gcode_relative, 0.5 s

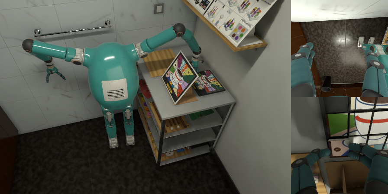R -3 -690 898, -5 0 -100, -99 -10 5, 41, tips 0 -30 130, 12 28 131, -12 28 131. L 223 520 812, 0 0 -100, 0 -100 0, 126, tips 0 75 145, 12 -74 147, -12 -74 147. Base. Camera -1354 -6 2109, 68 -13 -72, -18 -98 1

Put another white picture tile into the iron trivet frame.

T1 G91 G1 X-0.1 Y0.6 Z-16.0 A0.0 B1.1 C0.0 S25.9
